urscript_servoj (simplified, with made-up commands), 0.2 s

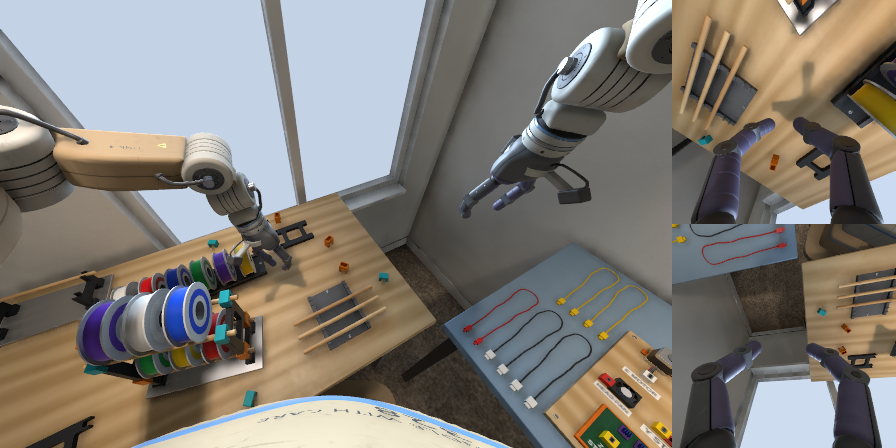R joints 136 33 -121 107 -72 25 53, 417 -271 1106, 17 0 -99, -28 96 -5, 52, tips 0 -34 146, 0 34 147. L joints 97 24 -112 94 -61 9 49, 406 161 904, -1 -18 -98, 36 92 -17, 20, tips 0 19 146, 0 -18 147. Torso joints 537. Base. Camera 99 2 1404, 67 2 -74, 3 -100 0
right: servoj([2.3774, 0.5785, -2.1141, 1.8716, -1.2507, 0.4317, 0.9308])
right: rq_move(150)
right: set_thumb([0.000, -0.034, 0.146])
right: set_index([0.000, 0.034, 0.147])
left: servoj([1.6994, 0.4221, -1.9545, 1.6404, -1.0622, 0.1535, 0.8597])
left: rq_move(214)
left: set_thumb([0.000, 0.019, 0.146])
left: set_index([0.000, -0.018, 0.147])
set_torso([0.537])
set_base([0.000, 0.000, 0.0000])

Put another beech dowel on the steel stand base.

left: servoj([1.6395, 0.3519, -1.9385, 1.6735, -0.9611, 0.0733, 0.7196])
left: set_index([0.000, -0.019, 0.147])
set_base([0.000, 0.000, -0.0006])
